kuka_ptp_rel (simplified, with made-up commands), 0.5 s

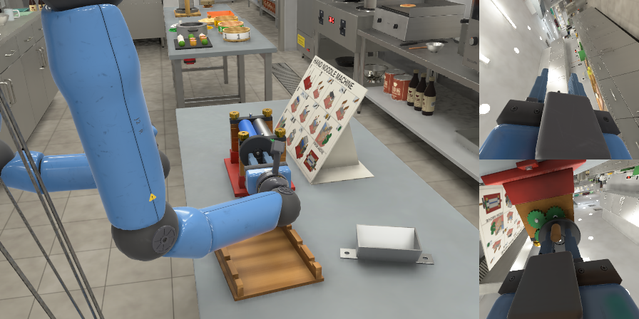R joints 4 0 79 98 -56 76, 559 -63 113, 62 78 0, -78 62 -1, 23. L joints -42 -8 97 -96 -108 -36, 396 217 191, 40 91 9, -49 30 -82, 42. Torso joints 731. Base. Camera -230 -733 600, 66 62 -42, 67 -74 -4

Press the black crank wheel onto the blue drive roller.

R: PTP_REL {A1 -0.01, A2 0.83, A3 -4.47, A4 2.26, A5 -0.33, A6 -4.31}
L: PTP_REL {A1 0.21, A2 -0.09, A3 0.05, A4 0.10, A5 0.20, A6 0.10}
SET_base({forward -0.8, left -0.9, turn_left -0.17})
